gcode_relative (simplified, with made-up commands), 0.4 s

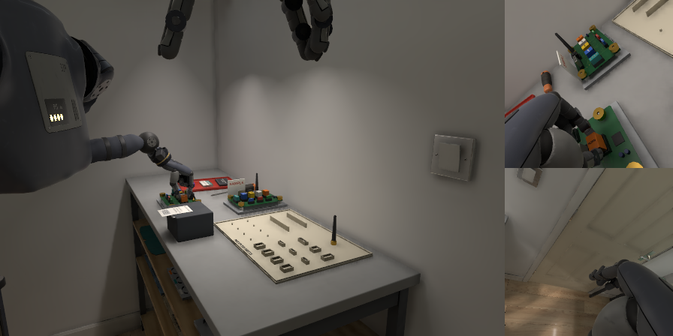R 399 -271 453, 0 0 -100, 100 0 0, 96, tips 15 -12 123, 21 106 124, 4 106 125, -13 107 122, -28 104 102. L 220 612 59, 2 1 -100, -92 -38 -2, 7, tips 15 -31 124, 16 -61 126, 6 -45 63, -10 -43 56, -22 -41 51. Base. Camera 390 -574 414, 6 97 -21, 100 -6 0

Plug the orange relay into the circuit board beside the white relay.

T2 G91 G1 X-0.6 Y-0.4 Z-4.0 A0.0 B0.0 C0.0 S0.0
T2 M100 (thumb) 1.0 -4.1 -3.0
T2 M100 (index) 1.5 4.1 -4.0
